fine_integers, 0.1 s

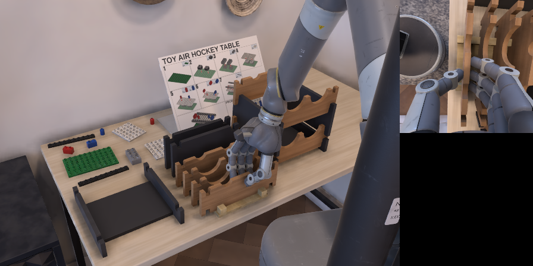R 510 80 89, -6 29 -95, 94 34 5, 8, tips 0 -17 176, 30 15 178, 0 14 178, -30 14 178. Camera -296 370 797, 82 -16 -56, -19 -98 0
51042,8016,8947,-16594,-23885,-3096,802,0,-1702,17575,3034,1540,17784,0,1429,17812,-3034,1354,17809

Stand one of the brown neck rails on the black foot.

51012,7976,9712,-16612,-23874,-3018,0,0,30,16798,3034,688,17480,0,543,17424,-3034,556,17435
